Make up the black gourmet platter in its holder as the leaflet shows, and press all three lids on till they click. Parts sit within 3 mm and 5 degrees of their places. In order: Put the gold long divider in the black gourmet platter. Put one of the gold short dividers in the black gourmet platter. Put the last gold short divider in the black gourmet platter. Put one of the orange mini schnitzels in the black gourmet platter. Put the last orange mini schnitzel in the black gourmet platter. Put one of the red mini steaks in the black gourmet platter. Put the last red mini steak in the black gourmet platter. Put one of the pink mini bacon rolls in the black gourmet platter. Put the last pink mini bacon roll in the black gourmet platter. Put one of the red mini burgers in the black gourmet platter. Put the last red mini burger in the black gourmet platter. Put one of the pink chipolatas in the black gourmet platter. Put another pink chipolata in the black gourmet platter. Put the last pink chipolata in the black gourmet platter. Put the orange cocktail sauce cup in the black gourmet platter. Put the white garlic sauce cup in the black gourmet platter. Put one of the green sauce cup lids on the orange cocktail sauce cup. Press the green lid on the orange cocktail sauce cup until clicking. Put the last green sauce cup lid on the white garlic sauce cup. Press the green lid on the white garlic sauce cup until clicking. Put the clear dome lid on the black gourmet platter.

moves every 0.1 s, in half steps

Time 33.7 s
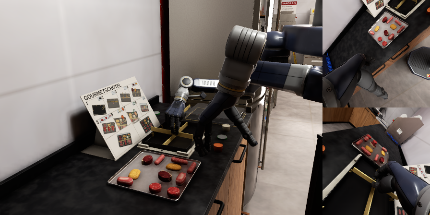C518 R514624531489599489458485411000t515540624i524553625m507553626r490540558l480538554e603586568 L537574391532593481579463452096t515512623i521394624m504394625r487393622l472396602e558539453

R502506498
R504504498
R508502495
R510502495
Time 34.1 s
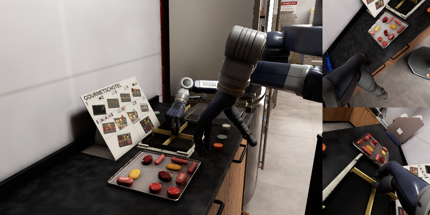C518 R514626530489599489458485410000t515540624i524553625m507553626r490540558l480538554e604587567 L537574391532593480579463452096t515512623i521394624m504394625r487393622l472396602e558539453

R508504495498500498500
R502506498497500494500
R500508500
R498510500500500498500
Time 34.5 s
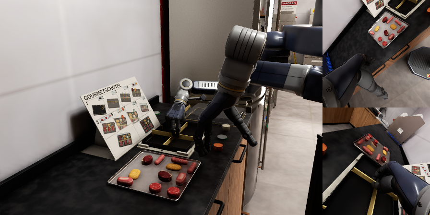C518 R515628530492599488458485411000t515540624i524553625m507553626r490540558l480538554e603587567 L537574391532593481579463452096t515512623i521394624m504394625r487393622l472396602e558539453

R500512498
R502512498e496498500
R502510500500500500500
R502508500
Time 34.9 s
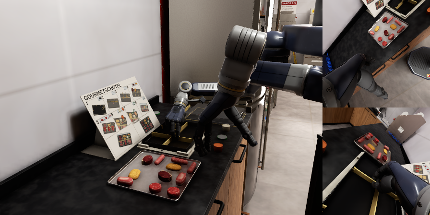C518 R514630530492599487457485411000t515540624i524553625m507553626r490540558l480538554e603587567 L537574391532593481579463452096t515512623i521394624m504394625r487393622l472396602e558539453

hold
R502500498
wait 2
Rt501509497i499496499m499495498l499500500
Rt500501500i500499500m500499500l500500501
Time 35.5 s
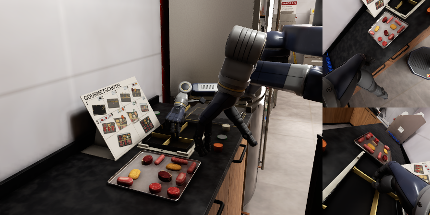C518 R514631530492599487457485411000t515540624i524554625m506553626r490541558l479538554e603588567 L537574391532593480579463452096t515512623i521394624m504394625r487393622l472396602e558539453

Rt500498500i500501500m500501500l501500500
Rt500498500i500503500m500503500l501500500
Rt500497499i500504499m500504499
Rt500494500i500506500m500508500r500500502l500500501
